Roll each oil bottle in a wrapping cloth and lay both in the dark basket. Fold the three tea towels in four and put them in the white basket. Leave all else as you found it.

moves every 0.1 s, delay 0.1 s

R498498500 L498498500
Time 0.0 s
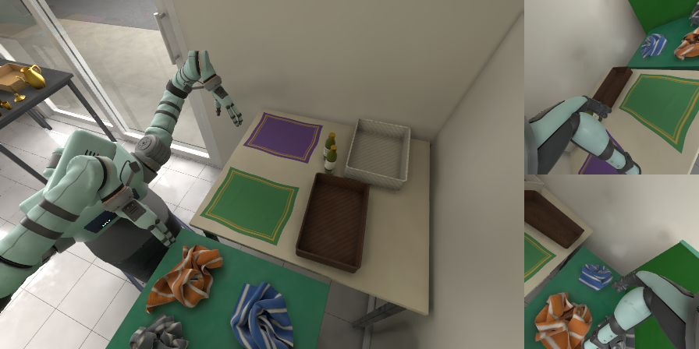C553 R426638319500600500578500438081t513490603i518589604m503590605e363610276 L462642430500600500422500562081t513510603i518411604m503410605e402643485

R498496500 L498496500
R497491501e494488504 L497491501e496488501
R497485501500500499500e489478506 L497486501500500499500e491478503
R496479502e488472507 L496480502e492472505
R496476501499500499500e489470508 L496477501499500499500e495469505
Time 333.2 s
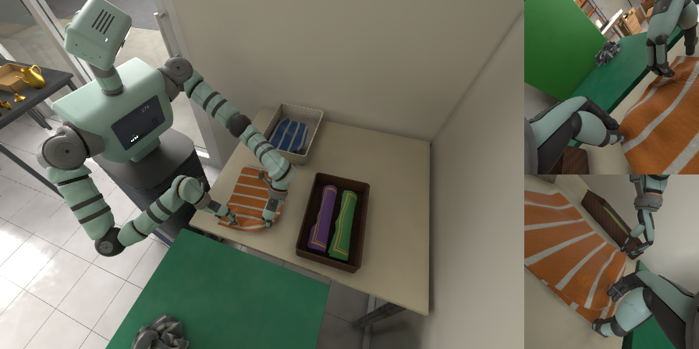C553 R454703359504600498592495461041t513512604i517566605m503566605e368677330 L495696350499600497539503592000t513469606i517457606m505457607e470655435

R499502501
R495500502501500502500
R490500504
R488500505
R487500505
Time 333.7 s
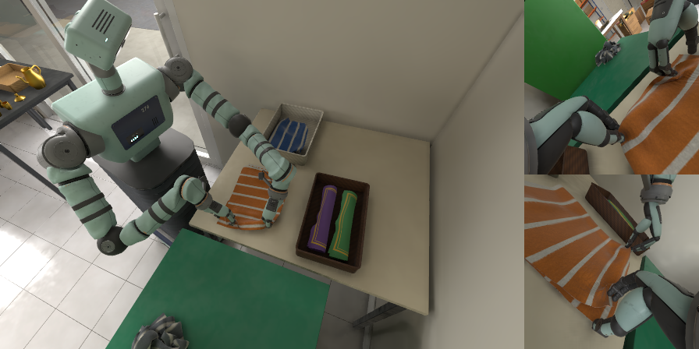C553 R452704360497600502592503461042t513512604i517566605m503567605e369677331 L495696350499600497539503592000t513469606i517457606m505457607e470655435

R487500505
R489500504
R493499504m500498500
R497494502499500499500
R501489500498500497500m500498500
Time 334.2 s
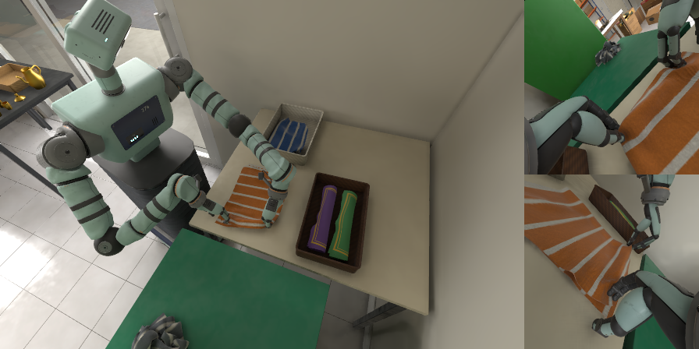C553 R447704362497600502592503461042t513512604i517566605m503568605e366679331 L495696350499600497539503592000t513469606i517456606m505457607e470655435

R507491497498500496500
R513496495499500496500
R515498494499500497500
R513499495499500497500m500501500
R507500498499500498500
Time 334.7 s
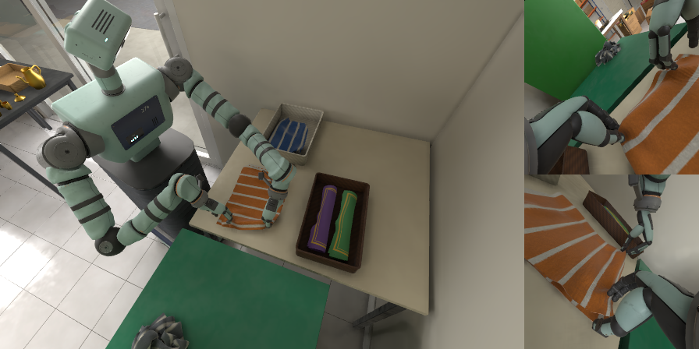C553 R452701360503600499592497461041t513512604i517566605m503566605e368678331 L495696350499600497539503592000t513469606i517457606m505457607e470655435

R502501499e502497497
Re501497497
R499499501
R499499501
hold
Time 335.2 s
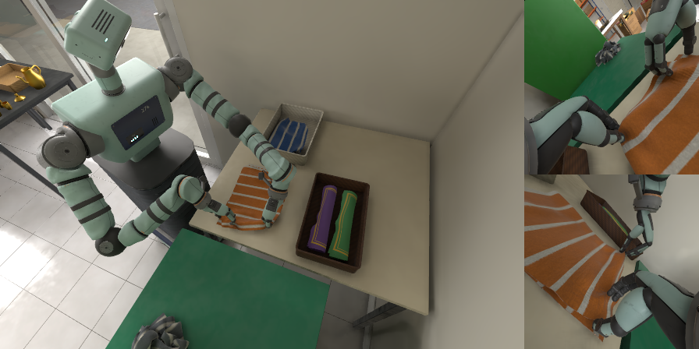C553 R454702359504600498592495461041t513512604i517566605m503567605e369677330 L495696350499600497539503592000t513469606i517457606m505457607e470655435

hold
R499501501
R499503501
R499504501
R499504501
R499502501
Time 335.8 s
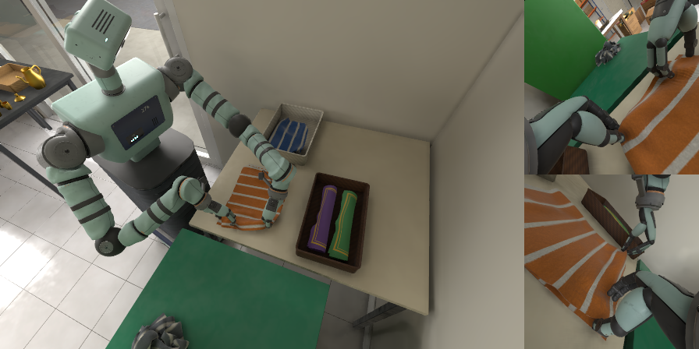C553 R454704359504600498592495461041t513512604i517566605m503567605e368677330 L495696350499600497539503592000t513469606i517457606m505457607e470655435

hold
hold
Rt500505500i500496500m500495500
R500500500
Ri500496500m500495500
R501500500t500504500i500496500m500495500
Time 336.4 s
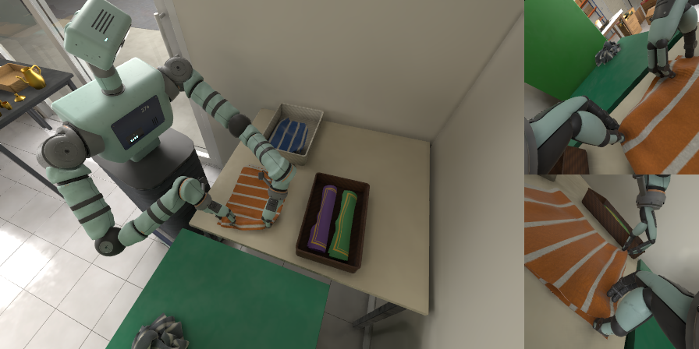C553 R454704359504600498592495461036t513515604i517564605m503564605e368677330 L495696351499600497539503592000t513469606i517457606m505457607e470655434

Rt500504500i500496500m500495500
R500500500m500495500
R500500500t500504500i500496500m500494499
R501500500t500504500
Rt500504500i500496500m500495500
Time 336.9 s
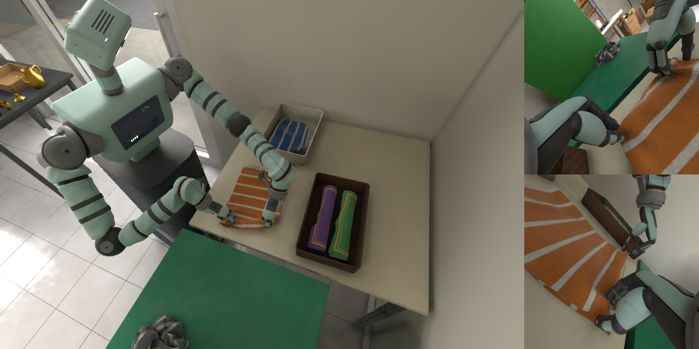C553 R455704359504600498592495461027t513518604i517558605m503557605e369677330 L495696351499600497539503592000t513469606i517457606m505457607e470655434

R500500500t500504500i500496500m500496500
R501500500t500504500m500496500
Rt500505500i500496500m500495500
R500500500t500505500i500496500m500495500
R500500499t500505500i500496500m500495500
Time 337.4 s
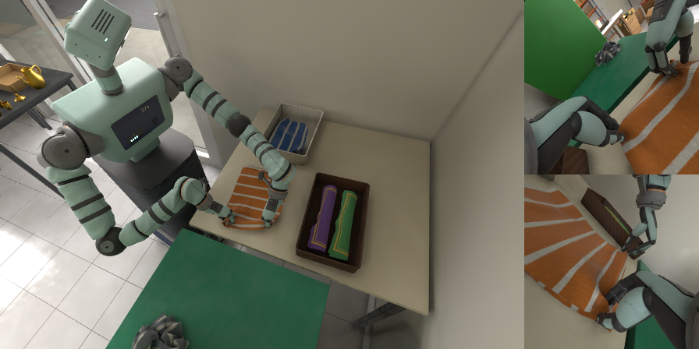C553 R455704359504600498592495461017t512522605i517553605m503551605e369677330 L495696351499600497539503592000t513469606i517457606m505457607e470655434

R501500499t500506500i500496500m500495500
Rt500506500i500496500m500495500
Rt500506500i500496500m500494500
Rt500506499i500495500m500494499
Rt500508499i500494500m500493499
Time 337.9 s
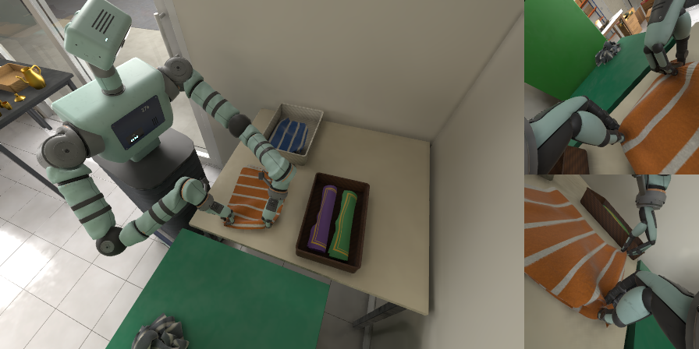C553 R456704358505600498592495461007t513527605i517549606m503545606e370677330 L495696351499600497539503592000t513469606i517457606m505457607e470655434

Rt500503499i500493499m500499499
Ri500492498
Rt500506499i500495499m501497499
R499498501t501522492i499486494m501491496
R499493503t503535483i498478488m501487493
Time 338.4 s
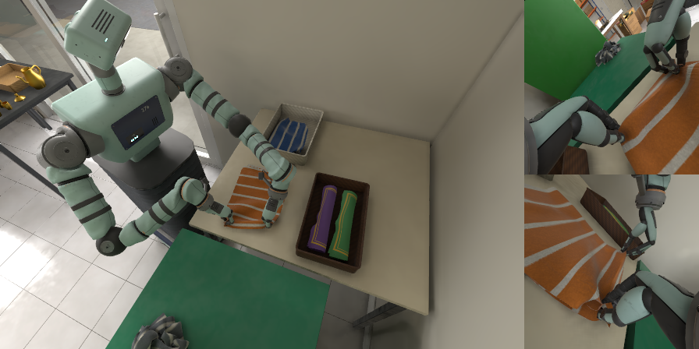C553 R456704358505600498592495461005t513527606i518545606m503543606e370677330 L495696351499600497539503592000t513469606i517457606m505457607e470655434

R499489503t505540476i497474484m501485491
R500486503
R500485504 L499498501
R500485504m501486491
R500487504i497474484
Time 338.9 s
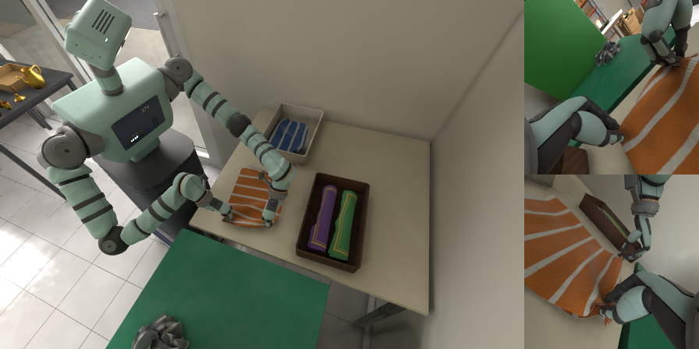C553 R456699360505600498592495461000t514532605i518543606m504541605e372676331 L495696350499600498539503592000t513469606i517457606m505457607e470655434

Rm501486491
R499497501
Ri497473484
hold
hold
R502491507500499500500 L501490507500499500500
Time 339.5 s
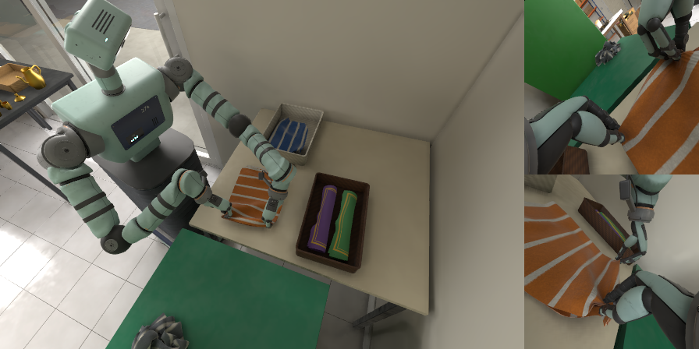C553 R456696361505600498592495461000t514533605i518543606m503539605e373676332 L495696350499600497539503592000t513469606i517457606m505457607e470655434

R504483513500498500500e515495503 L503483513500498500500
R505479516500498500500 L504480515500497500500
R506478516500497500500 L505479515500497500500
R506477515500497500500 L505478515500498500500
R505477514500498500500 L504478515500498500500
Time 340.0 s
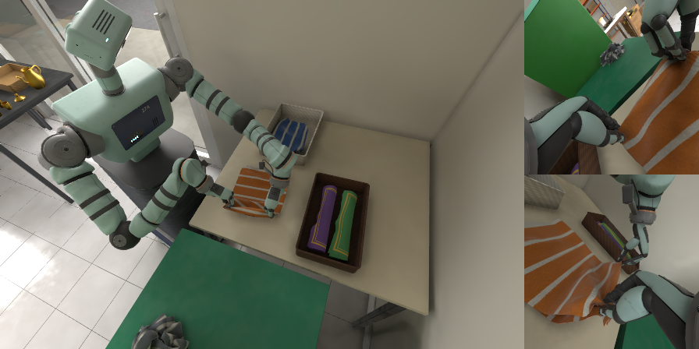C553 R459687367505600498594495465000t514533605i518543606m503539605e380674334 L498687357499600497535503594000t513469606i517457606m505457607e473656441

R505475514500497499500 L505477515500497500500
R505475515500497499500 L505476515500497501500
R505475514500498500500 L505476516501498500500
R505474514500498500500 L505475516501498500500
R505472515499497498500 L506474516499497499500
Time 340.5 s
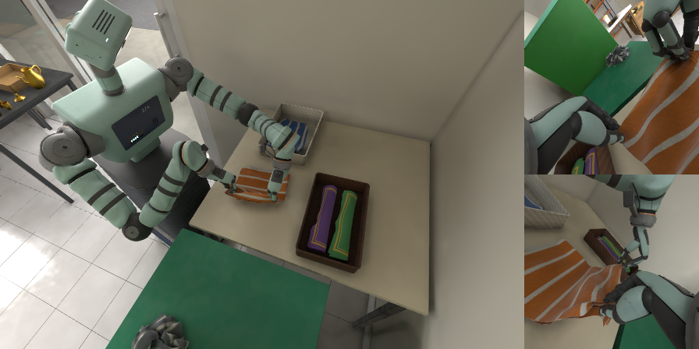C553 R463674375505600499595495470000t514533604i518543606m503539605e390671339 L501675365500600498530502595000t513469606i517457606m505457607e478653448

R506471515498496497500e518484504 L507473518498496497500
R507470515498496496500e520474496 L508471520498496496500
R507468515498496496500e520472495 L509470520498497496500
R508467514498496496500e520472498 L509469519498497496500
R509467513498497495500e519468496 L510469519499496496500
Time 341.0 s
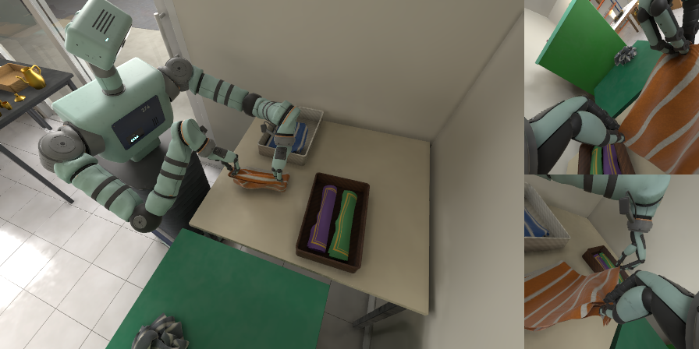C553 R467658383511599495597488477000t514533604i518543606m503539605e401660341 L506660375506600494524504597000t513469606i517457606m505457607e483649458

R508467512498497495500e516470498 L510469517499496496500
R507467509499496496500 L509468515498497496500
R506468506499496496500 L508469511498497496500
R506469503498496495500 L506471507498496496500
R506471499496494495500 L505471504496494495500
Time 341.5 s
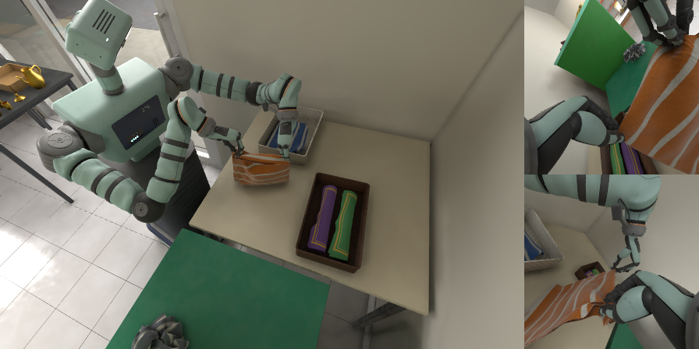C553 R473641388520598493597479484000t514533604i518543606m503539605e410645341 L512643383514599491518506598000t513469606i517457606m505457607e487641464

R506472496495492495500 L505472502495492495500
R506472494494491494500 L506472501494491494500
R507473491494491494500 L507473500494490494500
R508474489494491494500 L507474499494490494500
R510474488494490494500 L507474498494491494500
